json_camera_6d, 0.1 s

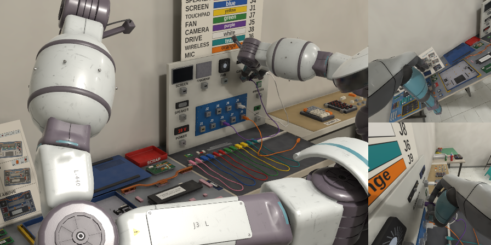R 265 -175 2142, -30 55 78, 86 -20 48, 0, tips 23 43 133, 27 71 136, 9 56 78. L -247 -40 1166, -1 93 38, 63 30 -72, 119, tips 21 14 152, 30 -130 154, 6 -130 154. Base. Camera 887, 1 -93 -38
{"right": {"position": [0.265, -0.175, 2.142], "rotation": [-0.419, -0.810, 0.409, 0.856, -0.203, 0.476], "gripper": 0.000, "thumb": [0.023, 0.043, 0.133], "index": [0.027, 0.071, 0.136], "middle": [0.009, 0.056, 0.078]}, "left": {"position": [-0.247, -0.040, 1.166], "rotation": [0.779, -0.226, 0.584, 0.626, 0.302, -0.719], "gripper": 0.119, "thumb": [0.021, 0.014, 0.152], "index": [0.030, -0.130, 0.154], "middle": [0.006, -0.130, 0.154]}, "base": [0.000, 0.000, 0.000]}

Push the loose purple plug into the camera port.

{"right": {"position": [0.264, -0.175, 2.145], "rotation": [-0.419, -0.809, 0.412, 0.857, -0.202, 0.474], "gripper": 0.000, "thumb": [0.027, 0.056, 0.128], "index": [0.030, 0.058, 0.129], "middle": [0.009, 0.056, 0.078]}, "left": {"position": [-0.247, -0.040, 1.167], "rotation": [0.779, -0.225, 0.585, 0.626, 0.302, -0.719], "gripper": 0.119, "thumb": [0.021, 0.014, 0.152], "index": [0.030, -0.130, 0.154], "middle": [0.006, -0.130, 0.154]}, "base": [0.000, 0.000, 0.000]}
